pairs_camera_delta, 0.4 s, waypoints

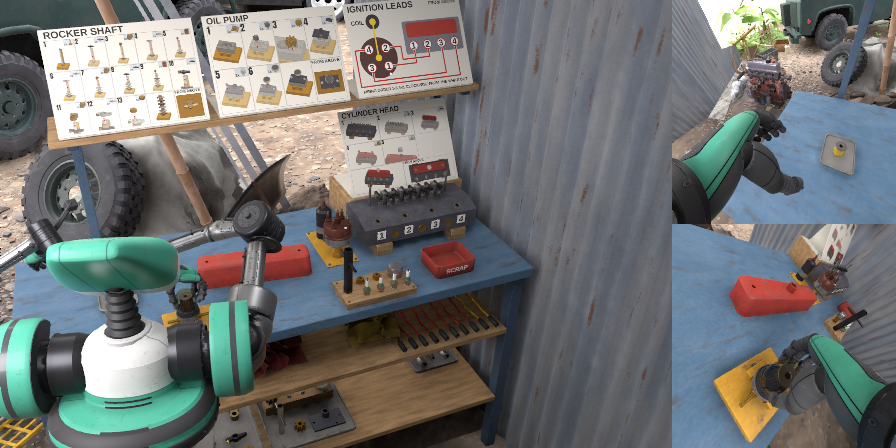R -415 207 1774, 0 86 51, 67 -38 64, 47, tips 14 15 124, 22 76 126, 3 77 125, -12 69 122, -28 71 109. L -702 97 1649, 20 54 82, 91 22 -36, 76, tips 15 -1 124, 21 -92 126, 4 -92 125, -12 -93 122, -27 -93 108. Base. Camera 1186, 0 -86 -51

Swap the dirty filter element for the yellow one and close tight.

R: position x=-1 y=+1 z=-3 rotation rx=-0.3 ry=-40.9 rz=-23.6 grip=-15 thumb thumb_x=+3 thumb_y=+38 thumb_z=-11 index index_x=-2 index_y=-24 index_z=-6 middle middle_x=+1 middle_y=-13 middle_z=-4 ring ring_x=+1 ring_y=-5 ring_z=-2 little little_x=+0 little_y=+0 little_z=+0 | L: position x=+0 y=+0 z=+0 rotation rx=+0.0 ry=-0.1 rz=+0.0 grip=+1 thumb thumb_x=+0 thumb_y=+0 thumb_z=+0 index index_x=+0 index_y=+0 index_z=-1 middle middle_x=+0 middle_y=+0 middle_z=+0 ring ring_x=+0 ring_y=+0 ring_z=+0 little little_x=+0 little_y=-1 little_z=+0 | base forward=+0 left=+0 turn_left=+0.0
